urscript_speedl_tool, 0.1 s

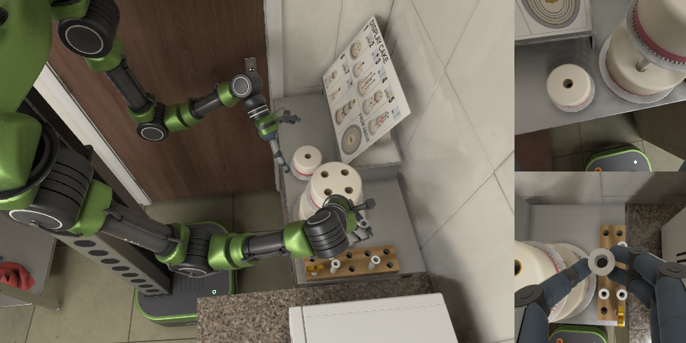R 197 877 352, 56 82 10, 18 0 -98, 14, tips 0 -16 144, 12 17 146, -12 13 145. L 39 934 643, 63 77 -12, -19 0 -98, 126, tips 0 93 133, 12 -92 135, -12 -92 134. Base. Camera 1164, -7 86 51, 100 8 0

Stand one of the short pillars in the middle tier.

speedl(in_tool([0.062, -0.097, -0.153, 0.03, 0.00, -0.03]), a=5) # right
rq_move(255) # right
set_thumb([0.000, 0.000, 0.000]) # right
set_index([0.000, 0.000, 0.000]) # right
set_middle([0.000, 0.000, 0.000]) # right
speedl(in_tool([0.000, 0.000, 0.000, 0.00, 0.00, 0.00]), a=5) # left
rq_move(0) # left
set_thumb([0.000, 0.000, 0.000]) # left
set_index([0.000, 0.000, 0.000]) # left
set_middle([0.000, 0.000, 0.000]) # left
set_base([0.000, 0.000, 0.00])
